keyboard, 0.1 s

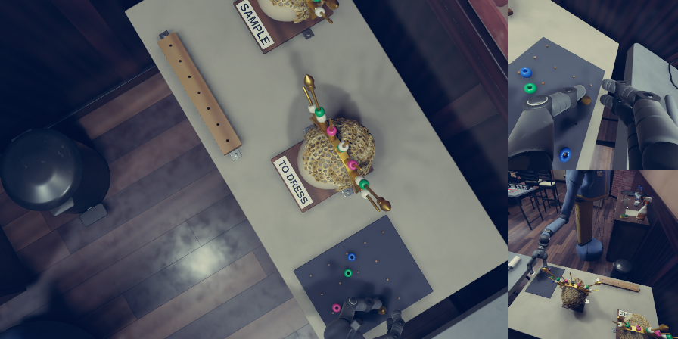R 270 1447 -187, 68 62 39, 68 -33 -65, 26, tips 0 -25 176, 15 23 178, -15 24 178. Base. Camera 1520, -1 100 9, 100 1 0

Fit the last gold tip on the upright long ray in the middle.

> d1 f7
